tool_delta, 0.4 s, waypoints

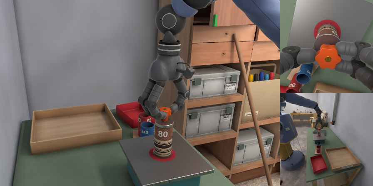R 79 299 653, 0 100 0, -81 0 -58, 25, tips 0 -25 158, 15 22 158, -15 23 158. Camera 1338, 1 34 94, 100 -2 0

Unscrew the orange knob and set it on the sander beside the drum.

R501501499500500406485t500516492i500491496m500491496
